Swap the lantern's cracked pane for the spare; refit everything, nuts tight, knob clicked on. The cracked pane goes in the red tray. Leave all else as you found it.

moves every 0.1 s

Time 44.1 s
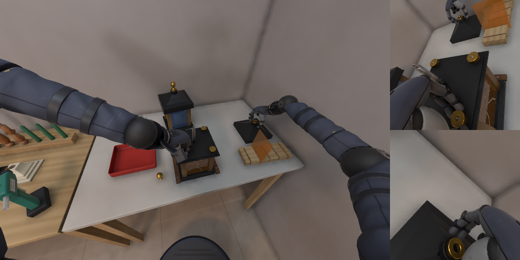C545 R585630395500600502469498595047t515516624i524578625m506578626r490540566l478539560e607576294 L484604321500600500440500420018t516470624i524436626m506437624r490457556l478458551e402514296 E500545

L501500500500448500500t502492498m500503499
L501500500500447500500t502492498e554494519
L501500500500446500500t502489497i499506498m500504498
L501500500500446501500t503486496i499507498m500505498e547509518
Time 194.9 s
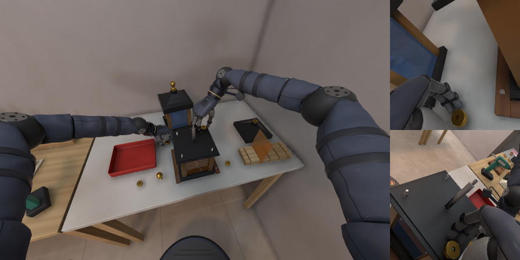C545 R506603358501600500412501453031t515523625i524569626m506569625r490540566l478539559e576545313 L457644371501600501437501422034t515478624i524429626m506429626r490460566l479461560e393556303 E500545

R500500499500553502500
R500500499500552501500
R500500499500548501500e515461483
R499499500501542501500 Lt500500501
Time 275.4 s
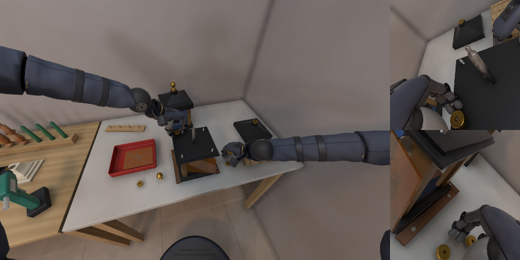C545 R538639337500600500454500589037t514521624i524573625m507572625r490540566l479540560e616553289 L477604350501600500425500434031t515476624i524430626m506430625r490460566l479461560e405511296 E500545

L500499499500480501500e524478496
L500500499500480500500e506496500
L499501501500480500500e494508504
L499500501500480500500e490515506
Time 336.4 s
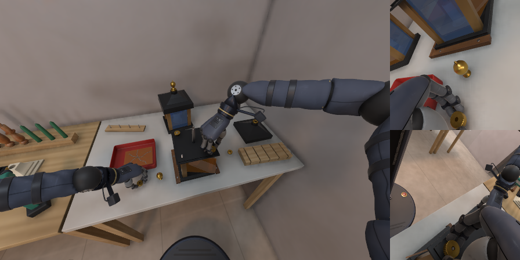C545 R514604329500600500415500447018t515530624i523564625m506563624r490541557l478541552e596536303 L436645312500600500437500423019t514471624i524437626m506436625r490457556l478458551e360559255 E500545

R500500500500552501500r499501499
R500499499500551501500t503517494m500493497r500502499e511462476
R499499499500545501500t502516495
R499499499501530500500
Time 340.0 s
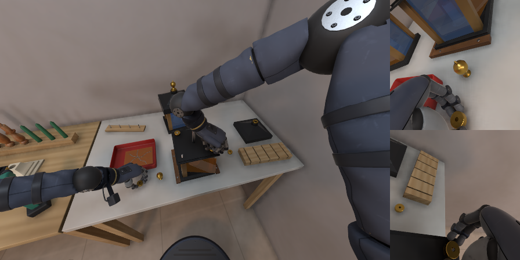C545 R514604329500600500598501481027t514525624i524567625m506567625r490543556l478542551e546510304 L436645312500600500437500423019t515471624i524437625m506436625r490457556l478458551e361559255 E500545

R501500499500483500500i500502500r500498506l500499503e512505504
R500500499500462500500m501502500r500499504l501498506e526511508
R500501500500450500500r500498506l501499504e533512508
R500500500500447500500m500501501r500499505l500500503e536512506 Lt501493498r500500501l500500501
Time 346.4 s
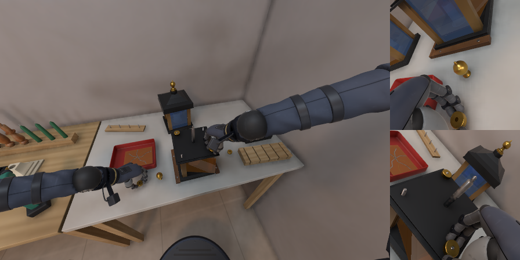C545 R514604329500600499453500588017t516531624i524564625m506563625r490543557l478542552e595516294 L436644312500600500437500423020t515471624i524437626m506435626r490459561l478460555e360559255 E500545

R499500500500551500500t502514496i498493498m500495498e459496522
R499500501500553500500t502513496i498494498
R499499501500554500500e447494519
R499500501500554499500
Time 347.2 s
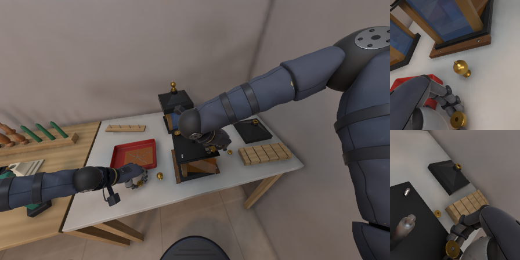C545 R514604328499600500587501549018t515530624i523563625m507563625r490542556l478542551e563521310 L436645312500600500437500423020t515471624i524437626m506435626r490459561l478460555e361559256 E500545

R500499501499547500500t503518495m499493498
R500500500499539500500t503516495i499494498m500494498e473484493
R501500500499535500500t503513496i499494498m500495498e457460479
R501499501501525500500t501506498i500497499m500498499e462464479
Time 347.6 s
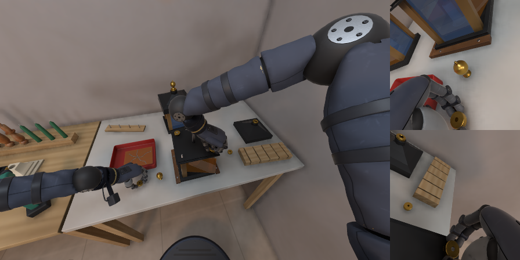C545 R513604328500600500600500491018t515530624i523563625m506562625r490542556l478542551e550514306 L436645312500600500437500423020t515471624i524437626m506436626r490459561l478460555e360559255 E500545

R500500501501512500500t500501500i500501500m500501500
R501500501t500498500i500502500m500502500
Rt500497500i499502500m500502500
Rt500496500i500504500m500504500
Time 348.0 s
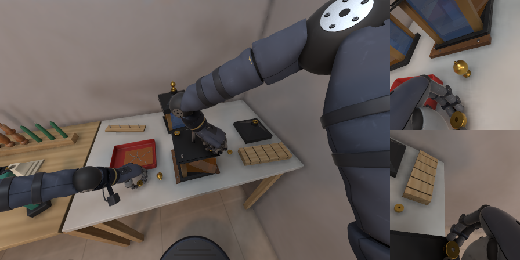C545 R514604328500600500598500480023t514527624i523565625m506565625r490542556l478542551e545510304 L436645312500600500437500423020t515471624i524437626m506436626r490459561l478460555e360559255 E500545

Rt501496500m500505500r500498502l500498502
Ri500503500r500498506l500498505
R500500500500499500500t500499500l500499504
R501500500500484500500i500501500l500500503e511504503
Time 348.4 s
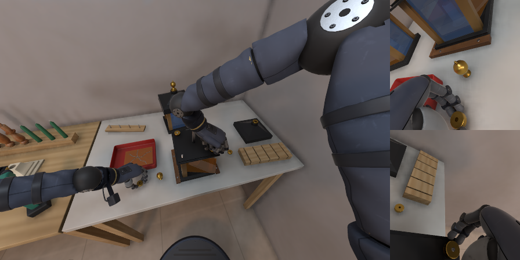C545 R514604329500600500598500481031t515524624i523569625m506569625r490540561l478540555e546510304 L436645312500600500437500423020t515471624i524437626m506436626r490459561l478460555e360559255 E500545

R501500500500462500500r500500502l500500502e525509507
R500501499500449500500r500500502e535513509
R500500499500445500500r500500502l500500502e540516508
R500500500500445500500r500500502e544516504
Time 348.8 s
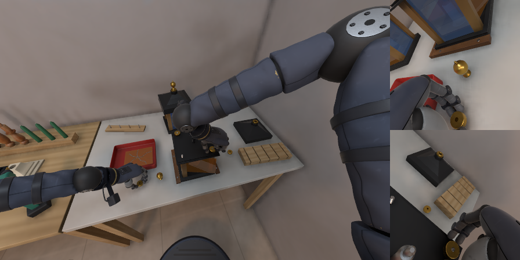C545 R514604329500600500589500545031t515524624i524570625m506570625r490540564l478540557e559515307 L436645312500600500437500423020t515471624i524437626m506436626r490459561l478460555e360559255 E500545

R500500500501445500500r500500502l501500502
R500500500501445501500r500500502
R500500500501445501500e547498485
R500500500500446500500l500499501
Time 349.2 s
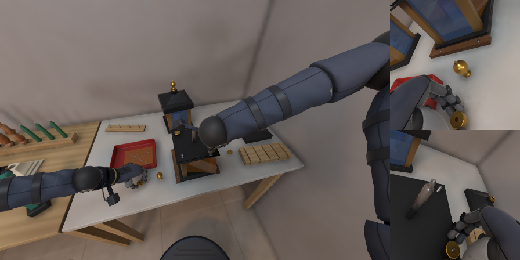C545 R514604329499600500528500596031t515524624i524570625m506570625r490540566l479540559e578517304 L436645312500600500437500423020t515471624i524437626m506436626r490459561l478460555e361559255 E500545

R501500500500446500500e552506479
R501500500500447501500
R501500500501450501500e539505477
R501500500501456501500
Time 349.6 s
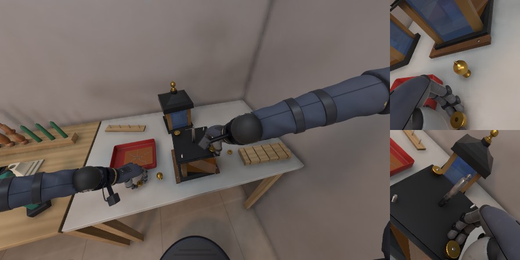C545 R514604328500600500453500588031t515524624i524570625m506570625r490540566l478539560e597519295 L436645312500600500437500423020t515471624i524437626m506436626r490459561l478460555e360559255 E500545

R500500501500466501500
R500500501499474501500
R500500501500477500500e496487495
R500500501500477500500e499494498
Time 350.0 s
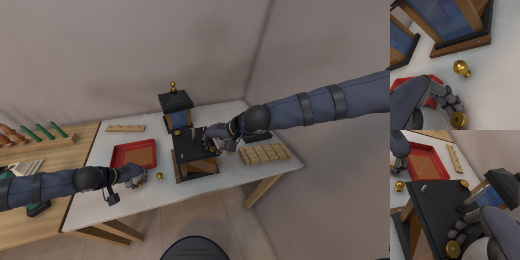C545 R514604328500600500420500560031t515524624i524570625m506569625r490540566l478539560e599516291 L436645312500600500437500423020t515471624i524437626m506436626r490459561l478460555e360559255 E500545

R500500502500477500500e511517502
R500500502500476500500e521539505
R501500500500474500500e522547506
R501500500500473501500e515546507
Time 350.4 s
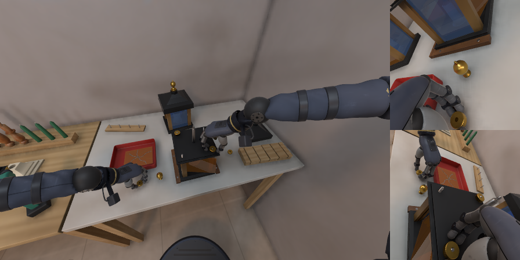C545 R514604329500600500406500534031t515524624i524570625m506569625r490540566l478539560e606529293 L436644312500600500437500423020t515471624i524437626m506436626r490459561l478460555e360559255 E500545

R500500500501469501500e506547510
R499500500501460500500e495548516
R500500500501453500500
R500501500500448500500
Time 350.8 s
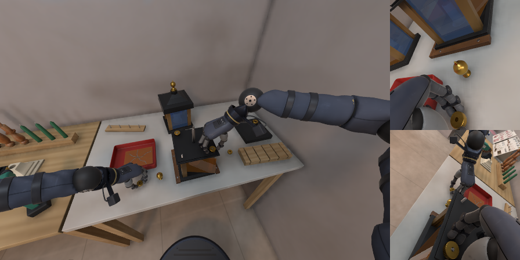C545 R514604329499600500403500474031t515524624i524570625m506569625r490540566l478539560e604547299 L436645312500600500437500423020t515471624i524437626m506436626r490459561l478460555e360559255 E500545

R500501500500445500500e461512528
R499500500501444499500
R499499500501445499500e455502524
R499500500501445499500e453494521
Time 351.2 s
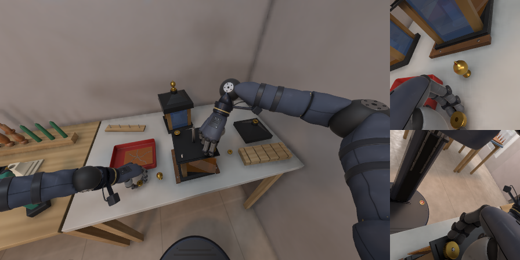C545 R514604328499600500443499417031t515524624i524570625m506569625r490540566l478539560e588551309 L436644312500600500437500423020t515471624i524437626m506436626r490459561l478460555e360558255 E500545

R500501501501444499500t500505500i500496500m500496500
R500500501501444499500e456486513
R499500500501451499500i500496500m500496500e462476508
R500500500501472498500t500501500i500501500m501500500
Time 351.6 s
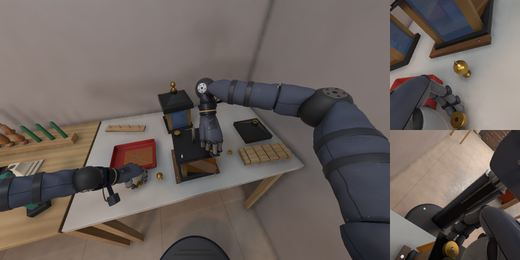C545 R514604328498600499520499402024t515527624i524566625m506566625r490540566l478539560e571546315 L436645312500600500437500423020t515471624i524437626m506436626r490459561l478460555e360559255 E500545

Rt501515495i499494498m500494497r500500498l500501498
R501500501501499499500t503532487i498485495m499486494r500500497l501500497
Rt506546474i497477491m499479489l501501497
R501500499501506500500t507545474i497478491m499480490r500500497l501501497
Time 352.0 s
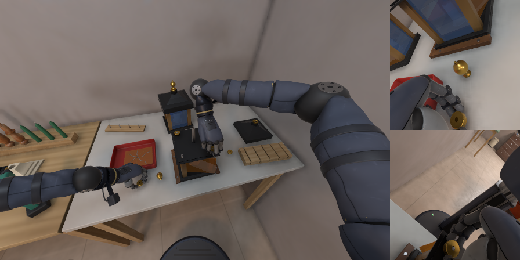C545 R513604329499600500535500406017t515532623i523564624m506563623r490540564l479539557e569544315 L436645312500600500437500423020t515471624i524437626m506436626r490459561l478460555e360559255 E500545

R501500499501527500500i497477491m499479490r500500497e517498496
R501500499500546500500t506541477i497479492m498481491r500500497l500500498
R501500499500554500500t504537482i498482494m501485494r500500497l500500498e539500488
R501500499500556500500t503530487i498485495m502489495l500500498
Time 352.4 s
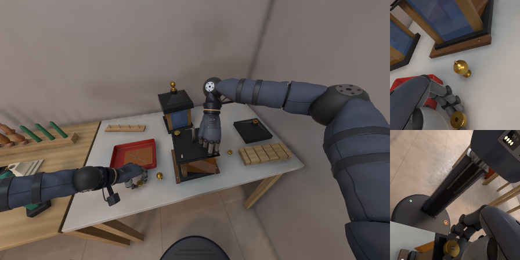C545 R514604329500600500482500402016t515532623i523564625m504561623r490540560l479540554e579544312 L436645312500600500437500423020t515471624i524437626m506436626r490459561l478460555e360559255 E500545

R500500499500556500500t502522492i499489497m501492497r500501497l500501498e546497480
R500500499499556501500t502515495i498493498m501495498l500501498e544492477
R501500499500557501500t502511497i499496499m500497499r500501498l500501498
R500500499500556501500t501508498i499497499m500499500r499501498e538485472
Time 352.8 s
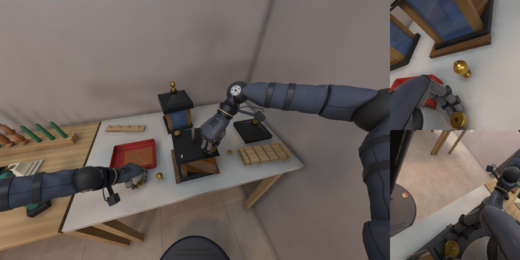C545 R514604329500600500416500446018t514531624i524564625m506563624r490541557l478541552e597542303 L436645312500600500437500423020t515471624i524437626m506436626r490459561l478460555e360559255 E500545

R500500499500553501500l500501499
R500500500500549501500t502514496i499494498m500495498r499502499e518470477
R499500500500540501500t504522493i498490497m500491497r500501500
R499500500500531501500t504524491i498489496m500490496
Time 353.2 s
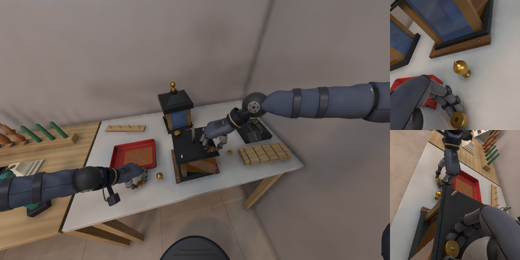C545 R514604329500600500401500512018t514531624i524564625m506563624r490543556l478542551e605530294 L436645312500600500437500423020t515471624i524437626m506436626r490459561l478460555e360559256 E500545

R499500500500526500500t504525491e487462492
R498500500500525500500t504524491e473448492
R499500500500523500500
R500500500500520500500i498490497e469459493
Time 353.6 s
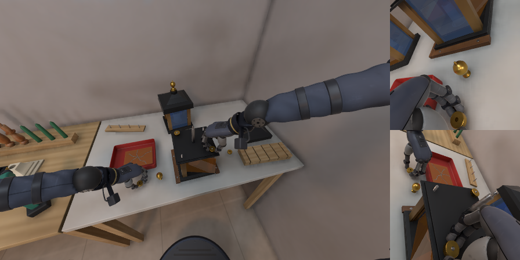C545 R514604329500600500412499547017t514531624i524563624m506562624r490543556l478542551e595511291 L436645312500600500437500423020t515471624i524437626m506436626r490459561l478460555e360559256 E500545

R499500499499518500500t505522492i498491497m500492496
R499500500499518500500m500492497e507510503
R499500500500518500500t505520493i499491498e518524506
R499500500501518500500e516527508
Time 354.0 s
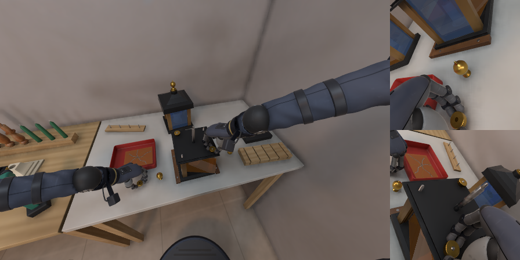C545 R514604328500600499425500566017t514531624i523563624m506563624r490543556l478542551e596512291 L436645312500600500437500423020t515471624i524437626m506436626r490459561l478460555e360559255 E500545

R499500500500520500500e511525509
R499500500500532500500t504519494i498491497m500492497
R499500500500544500500t504516495i498492497m500494497
R499500500500552500500t504515496i498493498m500495498
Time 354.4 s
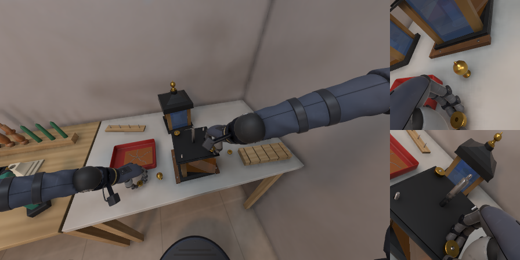C545 R514604328499600500464500593018t515531624i524564625m506563624r490543556l478542551e595519296 L436645312500600500437500423020t515471624i524437626m506436626r490459561l478460555e360559255 E500545

R499500501499555499500t503514496e451495525
R499500501499555499500t503517495i499492498m499494498
R499500501500556499500t503518494e446498519
R500500501500556499500
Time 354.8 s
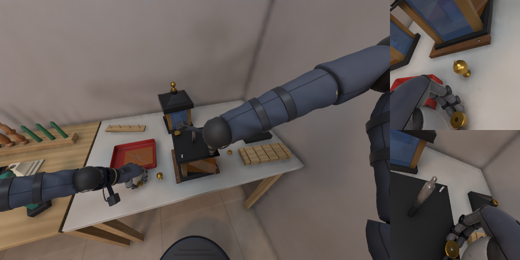C545 R514604329498600500542501591018t515530624i524563625m506562624r490543556l478542551e575518306 L436645312500600500437500423020t515471624i524437626m506436626r490459561l478460555e361559256 E500545

R500500501499556499500t504517494m500495498e457506513
R500500501499556499500
R500500501499555499500t505516495i498494498
R500500501499547500500t505518495e482511506
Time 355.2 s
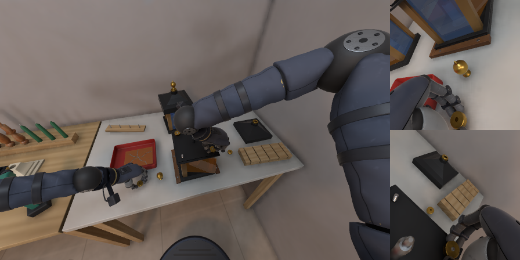C545 R514604329499600501595501532018t514530624i524563625m506563624r490543556l478542551e561522310 L436645312500600500437500423020t515471624i524437626m506436626r490459561l478460555e361559256 E500545

R500500500498537500500e478490497
R501500499498532500500t506520493i499492497m500493497e462463482
R501500500499527500500t507521493i499491497m500492497e459461478
R500499500500515500500t508521493
